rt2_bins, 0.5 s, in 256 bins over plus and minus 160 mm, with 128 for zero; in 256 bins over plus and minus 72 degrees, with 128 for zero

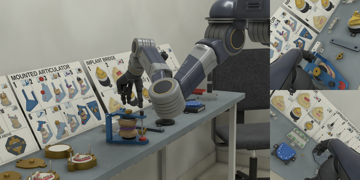R 386 -437 238, 0 0 -100, 100 9 0, 68, tips 15 5 124, 23 88 125, 6 88 125, -10 41 66, -21 40 59. L 437 198 153, -4 3 -100, -88 47 5, 89, tips 15 5 125, 24 -99 126, 6 -99 126, -10 -40 63, -22 -40 57. Base. Camera -436 1566 521, 52 -83 -19, -85 -53 -2

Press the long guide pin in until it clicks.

0 128 128 128 128 128 128 73 128 128 128 128 128 128 128 128 128 128 128 128 128 128 128 145 127 113 129 133 173 0 128 129 128 128 128 128 128 128 128 128 127 129 128 128 129 128 128 128
